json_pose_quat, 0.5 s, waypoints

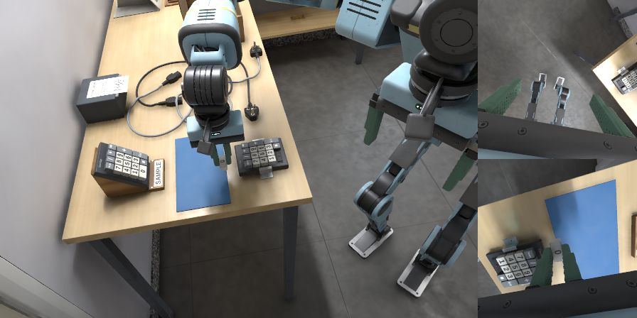R 522 -328 67, 1 0 -100, 80 -60 0, 16. L 432 13 271, 0 0 -100, 0 -100 0, 110. Base. Camera 787 105 663, -37 -52 -77, -73 68 -10
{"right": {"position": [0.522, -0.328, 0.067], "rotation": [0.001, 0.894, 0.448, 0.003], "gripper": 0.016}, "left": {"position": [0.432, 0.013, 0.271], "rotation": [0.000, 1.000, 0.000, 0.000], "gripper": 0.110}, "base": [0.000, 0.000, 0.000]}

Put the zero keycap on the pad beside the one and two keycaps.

{"right": {"position": [0.416, -0.268, 0.061], "rotation": [-0.002, 0.889, 0.457, -0.001], "gripper": 0.000}}
